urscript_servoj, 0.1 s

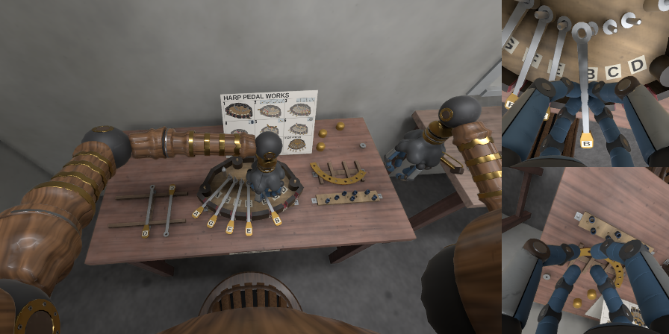R joints 96 52 -85 112 55 -107 -63, 494 -575 221, 0 0 -100, 31 95 0, 28, tips 0 -24 179, 24 0 179, 0 24 179, -24 0 179. L joints 18 63 -105 104 -117 84 62, 485 -88 123, -5 0 -100, 88 -48 -4, 11, tips 0 15 177, 16 -3 177, 3 -15 177, -14 2 177. Torso joints 524. Base. Head -4 58. Camera 105 -10 934, 52 -4 -85, -8 -100 0
servoj([1.6686, 0.9073, -1.4803, 1.9479, 0.9541, -1.8650, -1.1081]) # right
rq_move(218) # right
set_thumb([0.000, -0.024, 0.179]) # right
set_index([0.024, 0.000, 0.179]) # right
set_middle([0.000, 0.024, 0.179]) # right
set_ring([-0.024, 0.000, 0.179]) # right
servoj([0.3111, 1.1068, -1.8253, 1.8181, -2.0385, 1.4597, 1.0895]) # left
rq_move(241) # left
set_thumb([0.000, 0.015, 0.177]) # left
set_index([0.016, -0.003, 0.177]) # left
set_middle([0.003, -0.015, 0.177]) # left
set_ring([-0.014, 0.002, 0.177]) # left
set_torso([0.524])
set_base([0.000, 0.000, 0.0000])
set_head([-0.0764, 1.0134])

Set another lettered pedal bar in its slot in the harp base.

servoj([1.6690, 0.9066, -1.4804, 1.9508, 0.9542, -1.8661, -1.1063]) # right
rq_move(217) # right
set_middle([0.000, 0.025, 0.179]) # right
servoj([0.2980, 1.1003, -1.8343, 1.7990, -2.0503, 1.4312, 1.0495]) # left
rq_move(255) # left
set_thumb([0.000, -0.004, 0.165]) # left
set_index([-0.011, 0.015, 0.157]) # left
set_middle([-0.006, 0.014, 0.157]) # left
set_ring([0.008, -0.014, 0.161]) # left
set_base([0.000, 0.000, 0.0003])
